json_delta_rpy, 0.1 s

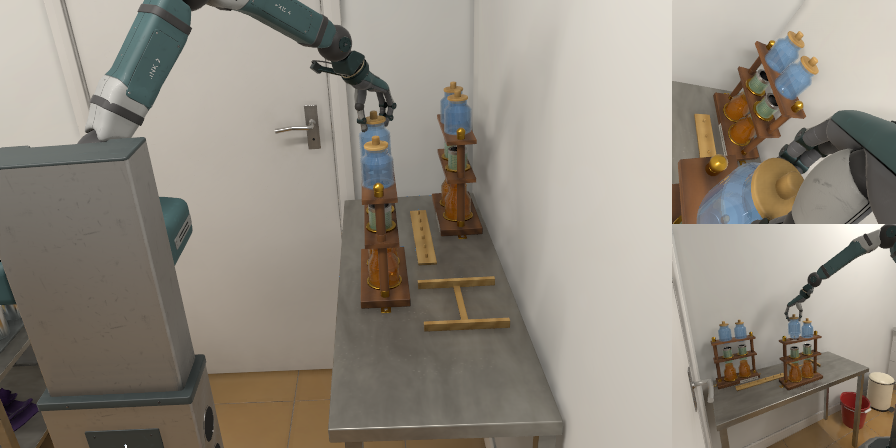R 488 -474 407, 0 0 -100, 65 -76 0, 45, tips 15 16 125, 24 76 126, 6 75 125. Base. Camera -968 -463 847, 90 6 -43, 3 -100 -9

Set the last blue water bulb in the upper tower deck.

{"arm": {"position": {"x": -0.1, "y": -1.1, "z": -1.9}, "rotation": {"roll": 0.0, "pitch": -0.2, "yaw": -0.3}, "grip": 0.31}}
